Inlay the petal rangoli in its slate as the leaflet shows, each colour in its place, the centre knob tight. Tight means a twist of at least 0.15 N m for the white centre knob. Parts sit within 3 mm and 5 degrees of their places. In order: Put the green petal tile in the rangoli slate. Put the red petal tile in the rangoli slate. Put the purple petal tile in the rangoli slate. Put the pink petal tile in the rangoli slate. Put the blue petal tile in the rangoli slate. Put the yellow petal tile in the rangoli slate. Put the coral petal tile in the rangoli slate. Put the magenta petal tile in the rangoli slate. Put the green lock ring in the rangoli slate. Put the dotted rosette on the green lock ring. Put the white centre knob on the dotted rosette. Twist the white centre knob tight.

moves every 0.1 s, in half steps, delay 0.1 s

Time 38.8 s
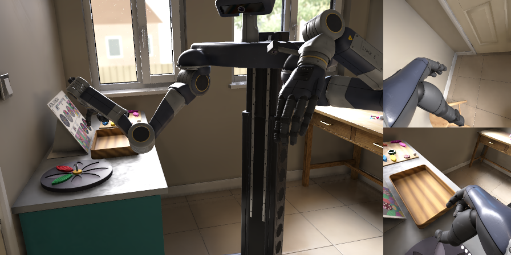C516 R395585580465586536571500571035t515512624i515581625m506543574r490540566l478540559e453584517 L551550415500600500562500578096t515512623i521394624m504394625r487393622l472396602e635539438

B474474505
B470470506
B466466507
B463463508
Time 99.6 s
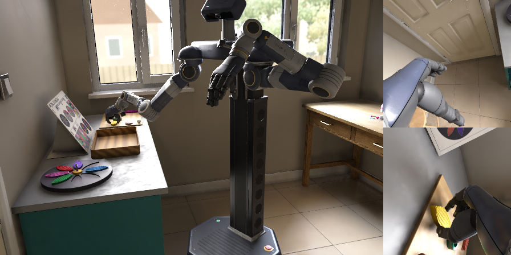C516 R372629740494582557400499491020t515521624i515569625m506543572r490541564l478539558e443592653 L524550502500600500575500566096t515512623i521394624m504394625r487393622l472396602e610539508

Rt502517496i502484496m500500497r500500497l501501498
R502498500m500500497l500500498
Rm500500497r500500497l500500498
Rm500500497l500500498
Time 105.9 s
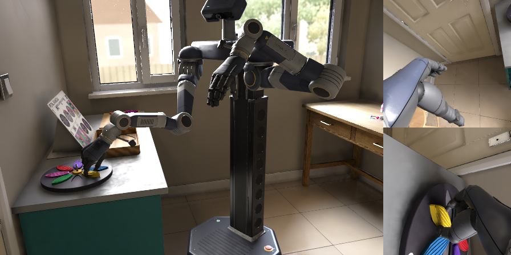C516 R395627540457588522454499411020t516521624i515569625m506544563r490542556l478541551e486597600 L524550502500600500575500566096t515512623i521394624m504394625r487393622l472396602e610539508

R502504502t500504499i500496499
Rt500499500i500501500r500499500
R500500502500500500500t500498500i500502500r500499500
Rt500497500i500503500
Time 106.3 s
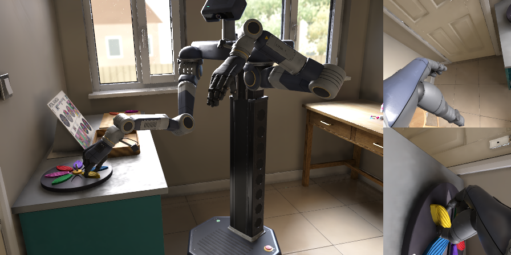C516 R396627539453585523454499411023t516520624i515571626m506544563r490542556l478541551e487598601 L524550502500600500575500566096t515512623i521394624m504394625r487393622l472396602e610539508

Rt500495500i500504500
Rt500494500i501506500m500499505r500500503l500499502
Rt500494500m500500506r500499504l500498505
Rt500496500m500500506r500499507l500499504
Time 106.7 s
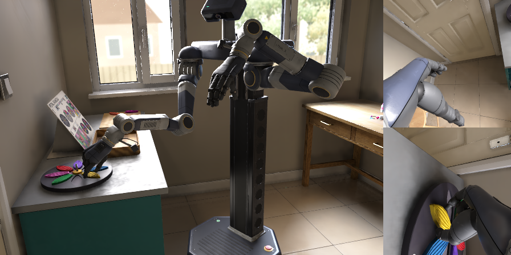C516 R395627539453585523454499411031t515514624i515577626m506544567r490541559l478540554e487598601 L524550502500600500575500566096t515512623i521394624m504394625r487393622l472396602e610539508

R501496504i500501500m500500506
R501484504t499500500m500499505r500500504l501500502
R501468506500502500500t500503500
R503448526497512494500m500500502r500500502l500500502
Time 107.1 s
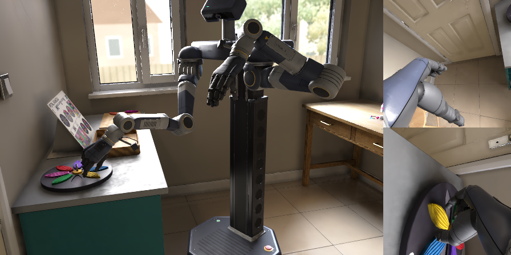C516 R395624540453585524454499411032t515513624i515578625m506543573r490541565l479539557e487597600 L524550502500600500575500566096t515512623i521394624m504394625r487393622l472396602e610539508

R505434554493526489500t500499500i499503500l500500502
R507432584488544485500
R508438606486556482500e512488486
R509446616481560480500i500501500e510488487
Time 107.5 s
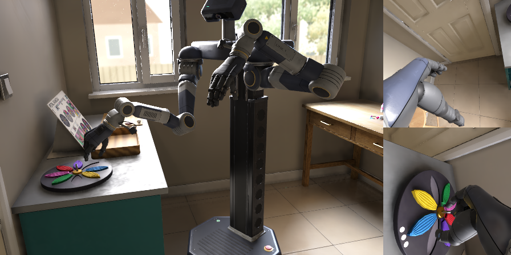C516 R398610556470591527430498429034t515513624i515581625m506543574r490540566l478539559e489596598 L524550502500600500575500566096t515512623i521394624m504394625r487393622l472396602e610539508

R509452618480560482500e505490489
R510456622480562484500e501492490
R510458622478562487500e497490490
R512460622477562491500e493490491
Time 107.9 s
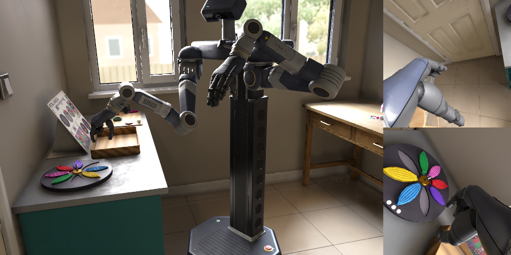C516 R401601581492598519406499467035t515513624i515581626m506543574r490540566l478539559e490595597 L524550502500600500575500566096t515512623i521394624m504394625r487393622l472396602e610539508

R512460623475562493500e489488491
R512462623473560495500e485488490
R514464623474560499500e481486490
R514466623476562503500e477486491
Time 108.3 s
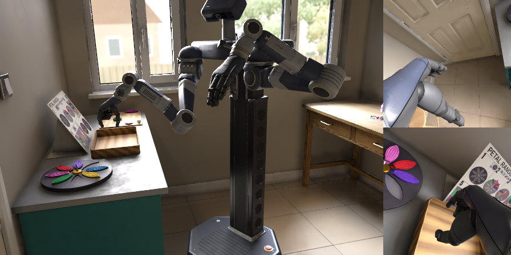C516 R404593607499600501401499512035t515513624i515581626m506543574r490540566l478539559e487592595 L524550502500600500575500566096t515512623i521394624m504394625r487393622l472396602e610539508

R516468621476560505500e471482492
R515472613477556507500
R512476597481548508500
R509482571489536505500
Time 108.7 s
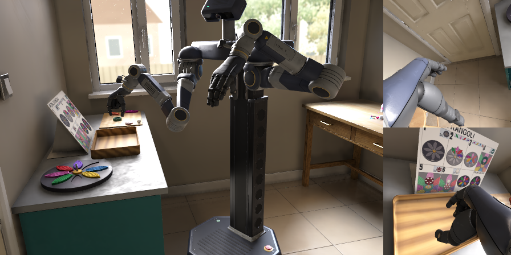C516 R407586629491598485414499551035t515513624i515581626m506543574r490540566l478539559e481589594 L524550502500600500575500566096t515512623i521394624m504394625r487393622l472396602e610539508

R508490543492522503500
R503496522498510502500
R501498508
R500498502500500500500
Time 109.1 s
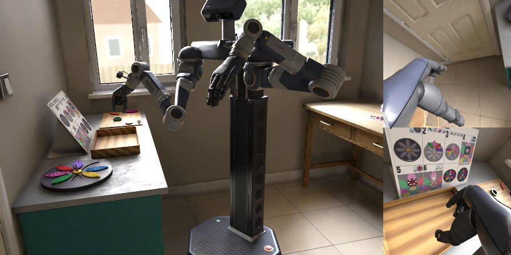C516 R407585635487598484420500560035t515513624i515581626m506543574r490540566l478539559e479588594 L524550502500600500575500566096t515512623i521394624m504394625r487393622l472396602e610539508

hold
B500499499
R501500504 B499493495
B497482486
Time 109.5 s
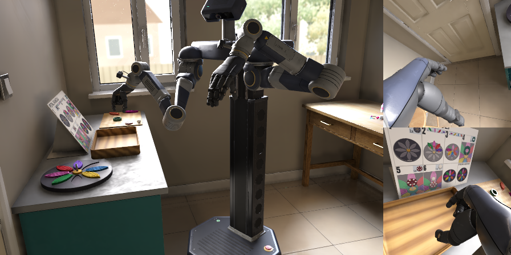C516 R407585636487598484420500560035t515513624i515581626m506543574r490540566l478539559e478588595 L523550502500600500575500566096t515512623i521394624m504394625r487393622l472396602e609539509

B494470476
B492459467
B490450460
B488443455
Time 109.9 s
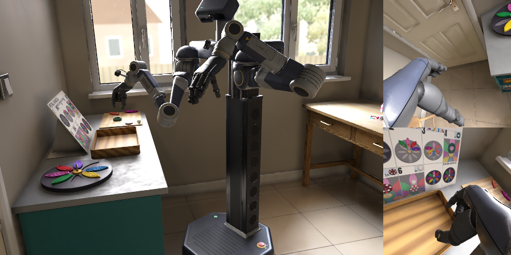C516 R400585665486598485426500567035t515513624i515581626m506543574r490540566l478539559e466588617 L503550521500600500581500558096t515512623i521394624m504394625r487393622l472396602e589538518

B487439452
B487439452
B487441453
B488446456
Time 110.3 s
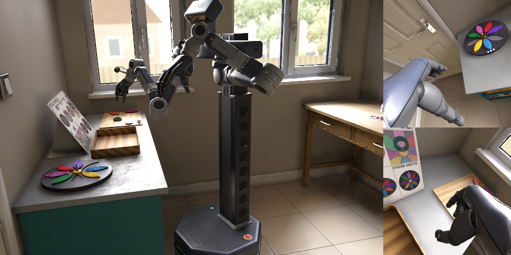C516 R395585710484598487437500577035t515513624i515581626m506543574r490540566l478539559e454588653 L476550553500600500589500546096t515512623i521394624m504394625r487393622l472396602e561539538

B490453462
B493462470
B495473479
B498486488
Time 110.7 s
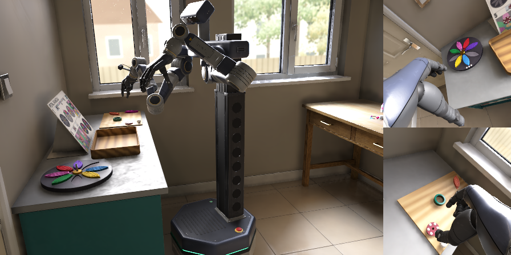C516 R396585741483598488444501583035t515513624i515581626m506543574r490540566l478539559e449588677 L461549577500600500593500537096t515512623i521394624m504394625r488393622l472396602e544539552

hold
hold
hold
hold
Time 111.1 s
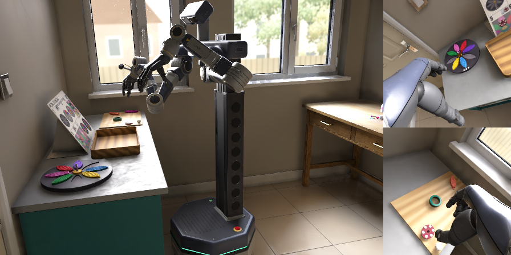C516 R396585740482598489445500583035t515513624i515581626m506543574r490540566l478539559e449588678 L460550576500600500593500537096t515512623i521394624m504394625r487393622l472396602e543539553

hold
R496506517498504502500
R489510524497510504500
R477520541495520507500
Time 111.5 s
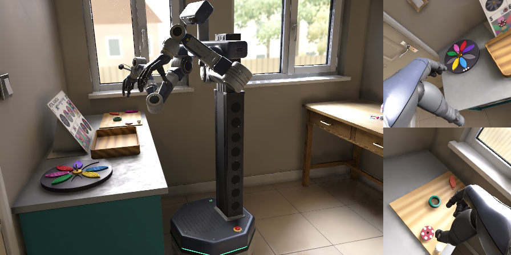C516 R395586744481597488448500585035t515513624i515581626m506543574r490540566l478539559e448588679 L460550577500600500593500536096t515512623i521394624m504394625r487393622l472396602e543539553

R468530563493530511500
R460538580494538515500
R453544591494542519500
R450546595497546521500
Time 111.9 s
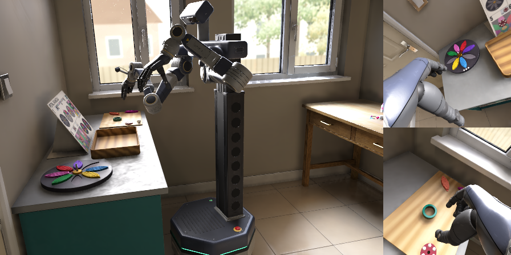C516 R386594760468594490472500596035t515513624i515581626m506543574r490540566l478539559e444589685 L460550577500600500593500536096t515512623i521394624m504394625r487393622l472396602e543539553

R449546593497546521500
R451548591499546520500e474496530
R451548591501546520500
R449550591503546520500
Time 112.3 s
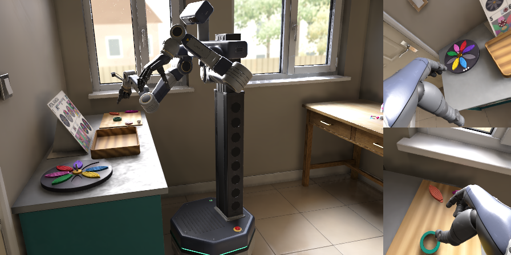C516 R374604780454589502506501600035t515513624i515581626m506543574r490540566l478539559e437589692 L460550577500600500593500536096t515512623i521394624m504394625r487393622l472396602e543539553

R449550591505546522500
R449552589507544521500
R450552585507542519500
R455548574508538517500
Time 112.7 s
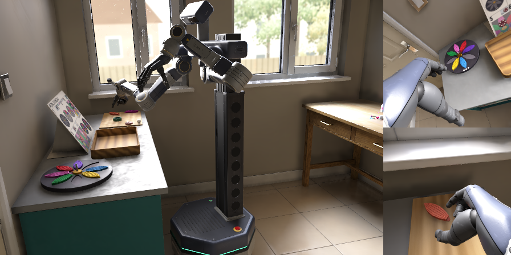C516 R362616800445581522538501593035t515513624i515581626m506543574r490540566l478539559e431588705 L460550577500600500593500536096t515512623i521394624m504394625r487393622l472396602e543539553

R463542561508532513500
R475534542505522509500
R489522524503512506500
R497510508
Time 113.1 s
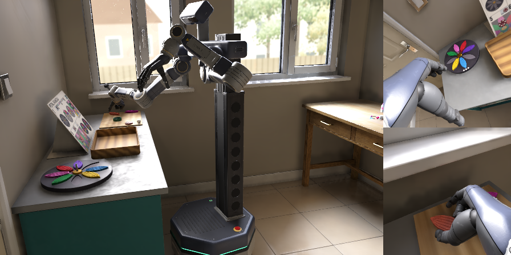C516 R356623810445576534553500585035t515513624i515581626m506543574r490540566l478539559e428587716 L460550577500600500593500536096t515512623i521394624m504394625r487393622l472396602e543539553

hold
hold
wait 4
R502498498
hold
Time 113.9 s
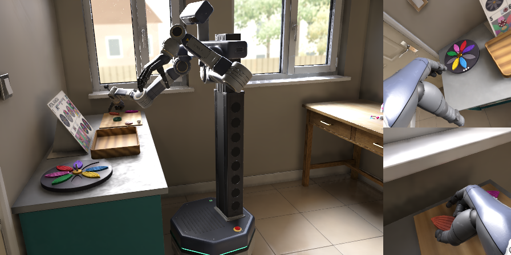C516 R356624810445576535553500585035t515513624i515581626m506543574r490540566l478539559e428587716 L460550577500600500593500536096t515512623i521394624m504394625r487393622l472396602e543539553

hold
hold
R502512500500502500500
R502522498502504502500
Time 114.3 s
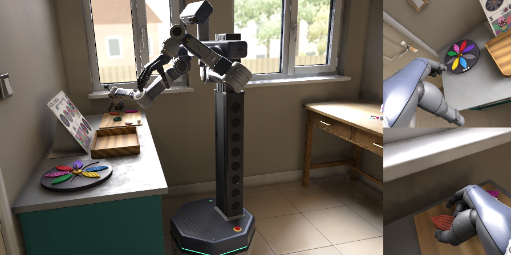C516 R356624810445576535554500584035t515513624i515581626m506543574r490540566l478539559e428588716 L460550577500600500593500536096t515512623i521394624m504394625r487393622l472396602e543539553

R502524498
R502518500t500505500i500496500
R502510500t500512500i500488500
R502506502t500512500i500488500
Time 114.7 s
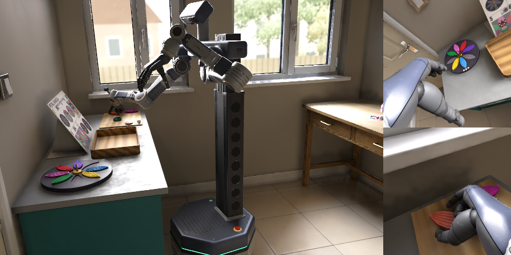C516 R356629809445575536555500584031t515515624i515579626m506543574r490540566l478539559e429589717 L460550577500600500593500536096t515512623i521394624m504394625r487393622l472396602e543539553

Rt500507500i500495500
Ri501495499m500500499
Rt501508498i502490497m500500497r500500497l501500498
Rt501514496i502484496
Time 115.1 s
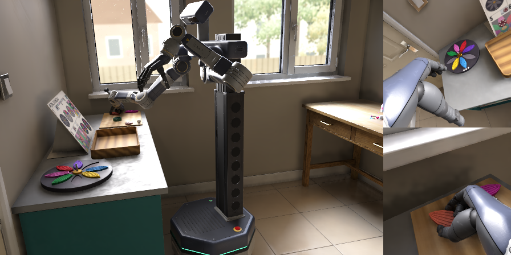C516 R356629810445575536555500584020t515522625i515571625m507543574r490540566l478539559e429589717 L460550577500600500593500536096t515512623i521394624m504394625r487393622l472396602e543539553

R502498500i501486496m500500497r500500497l501500497
R502488500t501516497i501486497m500500497r500500497
R503474494t501515497m500500497l500500498e492488487
R507462473500504500500m500500497r500500497l500500498
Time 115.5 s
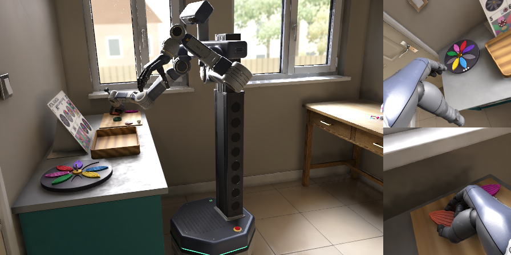C516 R356628810445575536555500584018t515523624i515570625m507543570r490540562l479539556e429588716 L460550577500600500593500536096t515512623i521394624m504394625r487393622l472396602e543539553

R513458446500508498500i502485496m500500497l500501498
R520464419500512498500m500500497r500501497l500501498
R523474400498516500500
R526484390498518500500m500500497r500501498l500501498e528504434
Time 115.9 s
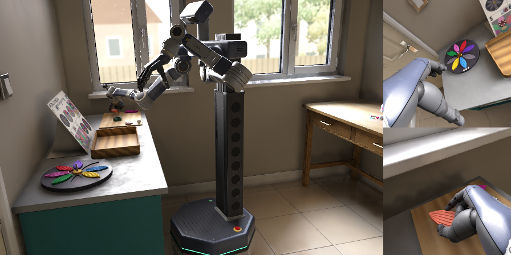C516 R359620796448576540560500580018t515523624i515569625m507544566r490541559l479540553e432589704 L460550577500600500593500537096t515512623i521394624m504394625r487393622l472396602e543539553

R526492388500518498500e528502438
R526498390500516498500m500501498r500501498e529502446
R526502390498516498500e528500452
R528506390498518498500e527496456
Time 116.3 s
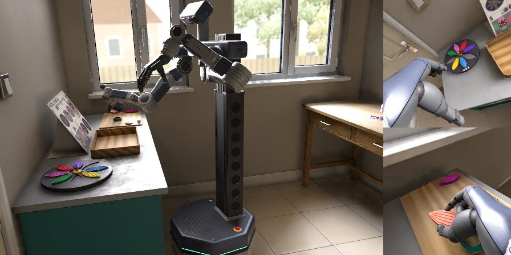C516 R365618772453576545570500572018t515523624i514569625m507544563r490542557l478541551e439590691 L460550577500600500593500536096t515512623i521394624m504394625r487393622l472396602e543539553

R526510392500518498500e523494461
R522516404500516498500e518492469
R518518423498512498500e511492478
R514518450498508498500
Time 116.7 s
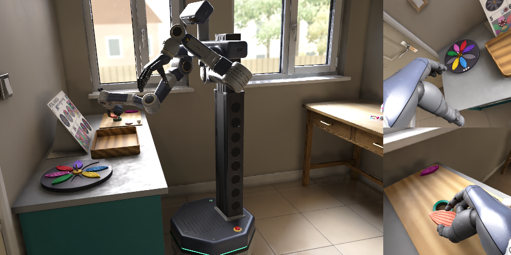C516 R370621750460576550578500563019t515523624i514569625m507544563r490542556l478541551e444589684 L460550577500600500593500536096t515512623i521394624m504394625r487393622l472396602e543539553

R509516473
R503510490500502500500
hold
hold
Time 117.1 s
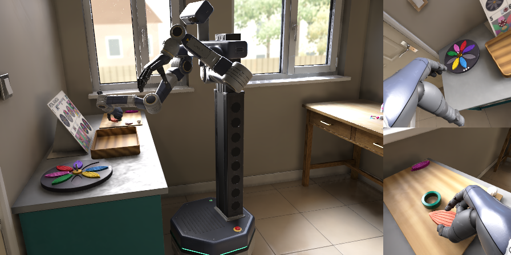C516 R371624744462577551580499560019t515523624i514569625m507544563r490542556l478541551e444589683 L460550577500600500593500536096t515512623i521394624m504394625r487393622l472396602e543539553

R502500502498500500500
hold
hold
R500510500
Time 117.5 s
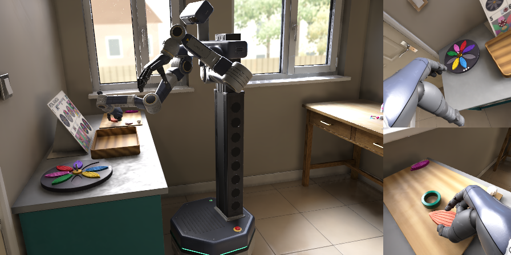C516 R371624744462577551580500560019t515523624i514569625m507544563r490542556l478541551e445589683 L460550577500600500593500536096t515512623i521394624m504394625r487393622l472396602e543539553

R500520500498500498500
R500522500
R500516502
R502512502
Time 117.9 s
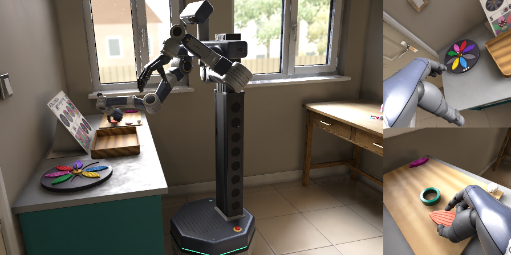C516 R371628743462578550580500560019t515523624i514569625m507544563r490542556l478541551e444589684 L460550577500600500593500536096t515512623i521394624m504394625r487393622l472396602e543539553

R502506504t500511498i502489498r500501500
R502502502t500504499i501496499
Rt500499500i500501500r500499500
Rt500498500i499502500r500499500
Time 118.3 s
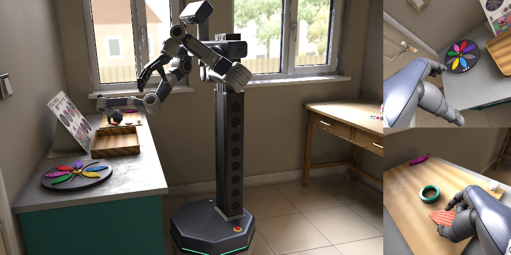C516 R371629743462578550580500560020t515523624i515570625m507544563r490543556l478541551e444590685 L460550577500600500593500536096t515512623i521394624m504394625r487393622l472396602e543539553

R500500502t500497500i499503500
Rt500496500i500504500
Rt500494500i500506500m500499505r500500503l500499501
Ri501505500m500499506r500499504l500498505
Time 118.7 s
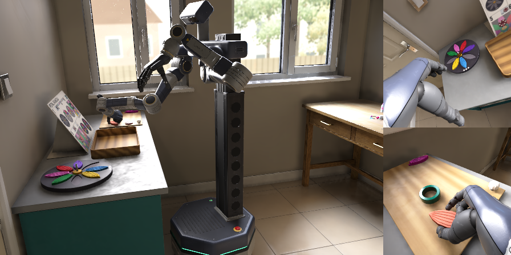C516 R371629743462578550580500560027t515518624i514576625m507544564r491542557l478541552e444590685 L460550577500600500593500536096t515512623i521394624m504394625r487393622l472396602e543539553

Rm500500506r500499507l500499504
Rm500500506
R502492502m500500505r499500504l500500502
R502478502
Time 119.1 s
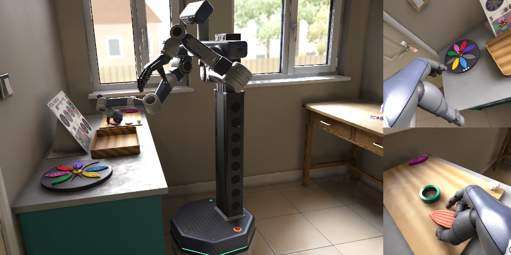C516 R371629743462578550580500560031t515515624i515579625m507543572r490541564l478540556e444589685 L460550577500600500593500536096t515512623i521394624m504394625r487393622l472396602e543539553

R502466502500492500500t500497500i500503500r500500502
R502458504500474500500l501500502e534512480
R505460505500456500500m500500501e558528480
R507472507500444500500e571542491
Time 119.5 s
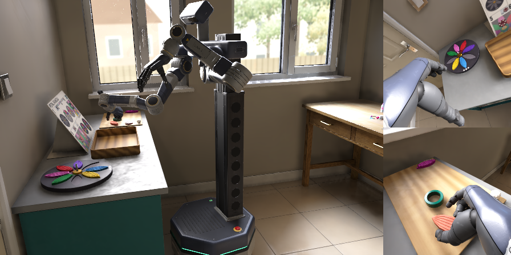C516 R371621743454578542567500574035t515513624i515581625m507543574r490541566l479540558e451592681 L460550577500600500593500536096t515512623i521394624m504394625r487393622l472396602e543539553

R507482507500436500500l500500501
R505488507500434500500
R503492508500434500500
R503494510500436500500
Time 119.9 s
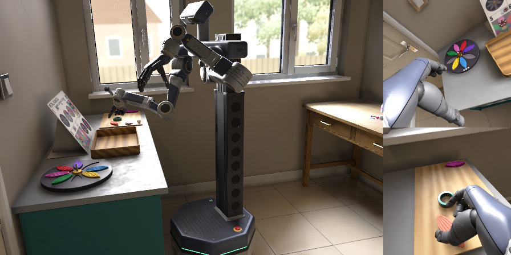C516 R371618743439578515524500597035t515512624i515581625m507543574r490541566l479540559e467603685 L460550577500600500593500536096t515512623i521394624m504394625r487393622l472396602e543539553

R503494510500436500500
R501496508500434500500
R501498508500434500500
R501500508498434500500
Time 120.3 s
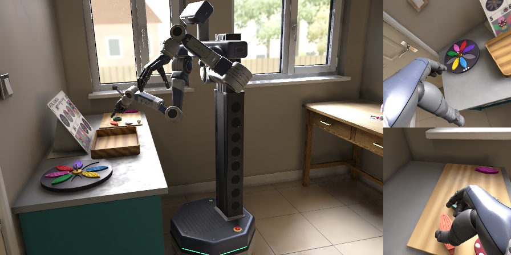C516 R372617744439578485476500597035t515512624i515581625m507543574r490541566l479540559e474611696 L460550577500600500593500536096t515512623i521394624m504394625r487393622l472396602e543539553

R499500506498434500500
R499502506500434500500
R499504506500434498500
R497504504498434498500
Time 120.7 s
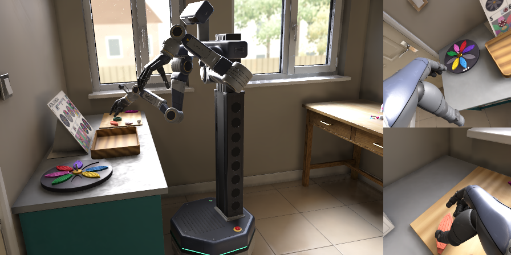C516 R372617744455579458433500574035t515512624i515581625m507543574r490541566l479540559e470613705 L460550577500600500593500536096t515512623i521394624m504394625r487393622l472396602e543539553

R495502505498434500500
R495502505500434502500
R495504505500434502500
R497504504500434500500
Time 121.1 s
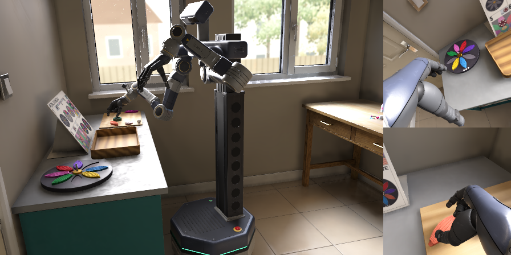C516 R371618744480578441405500533035t515512624i515581625m507543574r490541566l479540559e452608713 L460550577500600500593500536096t515512623i521394624m504394625r487393622l472396602e543539553

R496504502500434500500
R496504501500434502500
R496506501500434502500
R496508501502434500500
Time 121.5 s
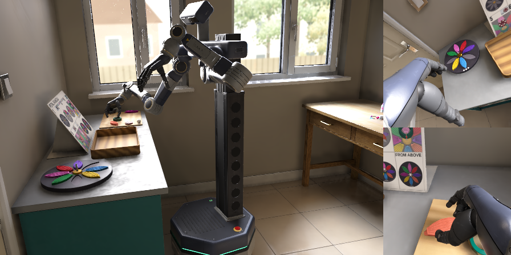C516 R371619744511578438402500483035t515512624i515581625m507543574r490541566l479540559e438599726 L460550577500600500593500536096t515512623i521394624m504394625r487393622l472396602e543539553

R496510501502438500500
R496512499500446500500
R498512498500458500500
R502512498500472502500
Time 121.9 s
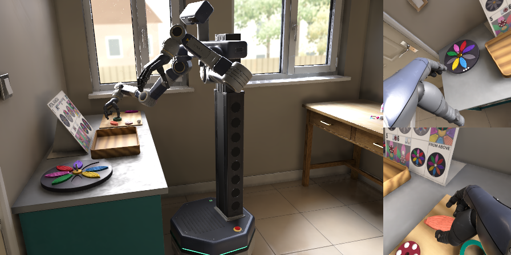C516 R371622744535578448417500444035t515512624i515581625m507543574r490541566l479540559e430589738 L460550577500600500593500536096t515512623i521394624m504394625r487393622l472396602e543539553

R502510498500484502500
hold
hold
hold
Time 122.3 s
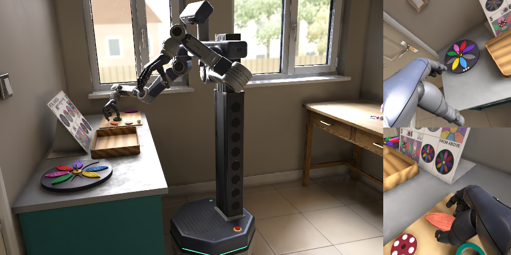C516 R371623744538579451421500439035t515512624i515581625m507543574r490541566l479540559e429587740 L460550577500600500593500536096t515512623i521394624m504394625r487393622l472396602e543539553

hold
R502512498500502500500
R502522498
R504522498
R502518500t500504500i500496500
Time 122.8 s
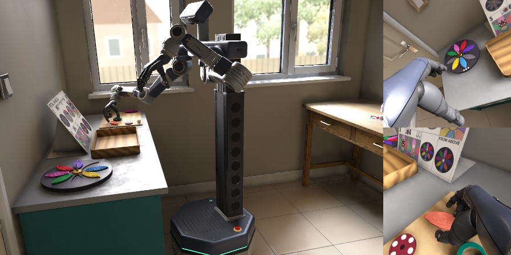C516 R371627744538578451421500439035t515512624i515581625m507543574r490541566l479540559e430589740 L460550577500600500593500536096t515512623i521394624m504394625r487393622l472396602e543539553

R502512500t500512500i500488500
R502506502t500512500i500488500
Rt500511500i500490500
Rt501500500i501498500
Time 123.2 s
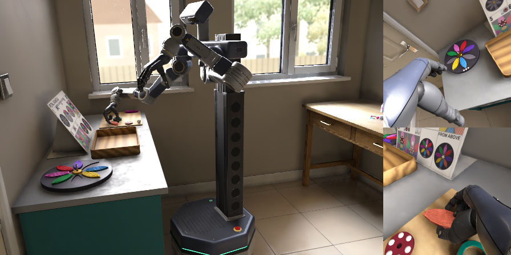C516 R371629743538578451421500439021t515522624i515572625m507543574r490541566l479540559e431589740 L460550577500600500593500536096t515512623i521394624m504394625r487393622l472396602e543539553

Rt501505498i501493498m500500497r500500498l500500498
Rt501511497i502487496r500500497
R502496500t501513497m500500497l501500497
R500484500t501516497i502486497m500500497r500500497
R496470497500502500500i501486497m500500497r500500497l501501498
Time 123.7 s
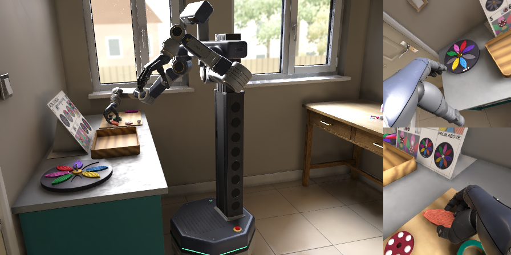C516 R371629744538578451421500439020t515522624i516570625m507544571r490540563l479540557e430589740 L460550577500600500593500536096t515512623i521394624m504394625r487393622l472396602e543539553

R480450482502508502500m500500497l500500498
R461434465502514502500m500500497r500500497l500500498e481484462
R447424446502520502500
R443422433502526502500m500500497r500501497l500501498
